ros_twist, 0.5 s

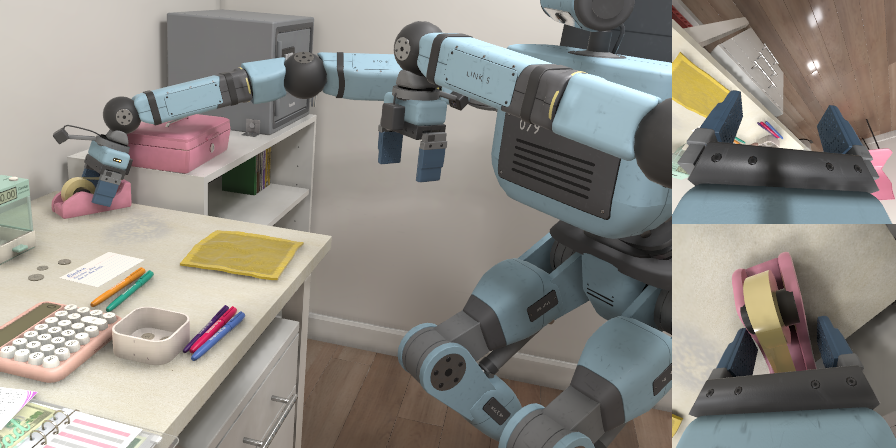R 868 -536 33, 37 5 -93, 14 -99 0, 75. L 508 58 229, 0 0 -100, 0 100 0, 94. Camera 1115 888 494, -47 -81 -34, -87 48 6

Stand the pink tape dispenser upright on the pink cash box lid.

right_twist: {linear: {x: -0.001, y: 0.001, z: 0.000}, angular: {x: 0.00, y: 0.00, z: 0.00}}
right_gripper: {position: 0.048}
left_twist: {linear: {x: 0.000, y: 0.000, z: 0.000}, angular: {x: 0.00, y: 0.00, z: 0.00}}
left_gripper: {position: 0.094}
